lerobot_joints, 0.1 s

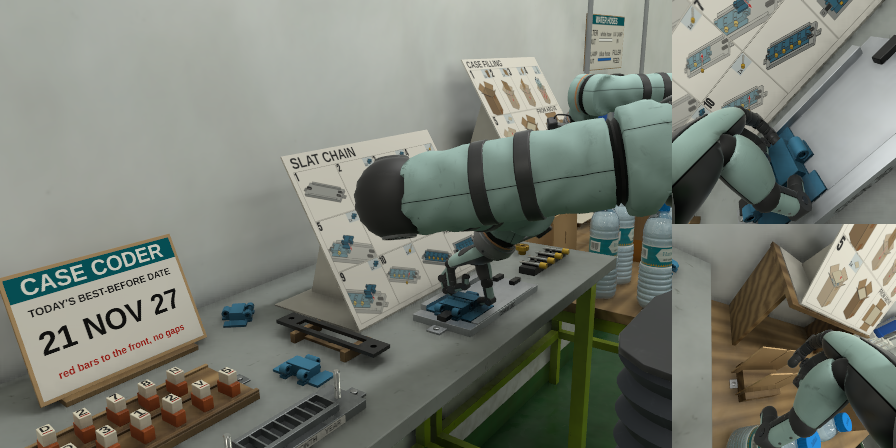R joints 47 90 -35 122 92 -109 125, 464 -405 151, 0 0 -100, 71 -70 0, 33, tips 13 8 92, 13 71 93, 5 37 62. L joints 80 39 -86 120 69 -105 138, 434 34 17, 0 -1 -100, -100 0 0, 24, tips 13 -14 91, 13 -64 91, 5 -38 53. Torso joints 238. Base. Camera -29 846 395, 65 -71 -25, -74 -67 -5
{"right_j1.pos": 46.7, "right_j2.pos": 90.5, "right_j3.pos": -34.6, "right_j4.pos": 121.9, "right_j5.pos": 92.1, "right_j6.pos": -108.7, "right_j7.pos": 124.6, "right_grip.pos": 41, "right_thumb_x.pos": 12.7, "right_thumb_y.pos": 8.0, "right_thumb_z.pos": 92.1, "right_index_x.pos": 12.6, "right_index_y.pos": 71.0, "right_index_z.pos": 92.7, "right_middle_x.pos": 5.3, "right_middle_y.pos": 36.5, "right_middle_z.pos": 62.3, "left_j1.pos": 80.3, "left_j2.pos": 38.7, "left_j3.pos": -86.0, "left_j4.pos": 119.9, "left_j5.pos": 68.6, "left_j6.pos": -104.6, "left_j7.pos": 137.7, "left_grip.pos": 30, "left_thumb_x.pos": 13.2, "left_thumb_y.pos": -14.5, "left_thumb_z.pos": 90.8, "left_index_x.pos": 13.4, "left_index_y.pos": -63.9, "left_index_z.pos": 91.1, "left_middle_x.pos": 5.2, "left_middle_y.pos": -37.9, "left_middle_z.pos": 52.7, "t1.pos": 237.6, "forward.pos": 0.0, "left.pos": 0.0, "turn_left.pos": 0.0}

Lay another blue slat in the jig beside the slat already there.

{"right_j1.pos": 44.9, "right_j2.pos": 91.3, "right_j3.pos": -32.9, "right_j4.pos": 122.1, "right_j5.pos": 91.6, "right_j6.pos": -104.0, "right_j7.pos": 115.9, "right_grip.pos": 34, "right_thumb_x.pos": 13.7, "right_thumb_y.pos": 13.0, "right_thumb_z.pos": 91.1, "right_index_x.pos": 13.6, "right_index_y.pos": 66.0, "right_index_z.pos": 91.8, "right_middle_x.pos": 5.3, "right_middle_y.pos": 36.6, "right_middle_z.pos": 61.7, "left_j1.pos": 80.2, "left_j2.pos": 38.6, "left_j3.pos": -86.1, "left_j4.pos": 119.7, "left_j5.pos": 68.3, "left_j6.pos": -104.4, "left_j7.pos": 137.6, "left_grip.pos": 11, "left_thumb_x.pos": 13.2, "left_thumb_y.pos": -17.4, "left_thumb_z.pos": 90.8, "left_index_x.pos": 13.4, "left_index_y.pos": -60.9, "left_index_z.pos": 91.1, "left_middle_x.pos": 5.2, "left_middle_y.pos": -37.4, "left_middle_z.pos": 52.9, "t1.pos": 237.5, "forward.pos": 0.0, "left.pos": 0.1, "turn_left.pos": 0.0}
